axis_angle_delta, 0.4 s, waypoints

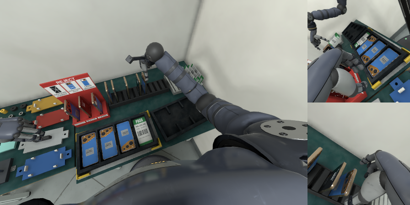R 608 -112 197, 0 6 -100, 100 5 0, 63, tips 15 -6 124, 15 100 125, 6 44 74, -10 40 66, -21 39 60. L 366 400 211, 1 -17 -99, 11 98 -17, 28, tips 15 -26 125, 23 -68 125, 6 -68 125, -10 -40 66, -21 -39 60. Base. Camera 115 -20 674, 50 -15 -85, -29 -96 0

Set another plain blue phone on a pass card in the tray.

right position: 0.0 0.0 -1.5; rotation: 0.20 0.98 0.03 0.5; gripper: 6.3; thumb: 0.0 0.0 0.0; index: 0.0 0.0 0.0; middle: 0.0 0.0 0.0; ring: 0.0 0.0 0.0; little: 0.0 0.0 -0.1
left position: 0.0 0.0 0.0; gripper: 2.8; thumb: 0.0 0.0 0.0; index: 0.0 0.0 0.0; middle: 0.0 0.0 0.0; little: 0.0 0.0 0.0
base: 0.0 0.0 0.0
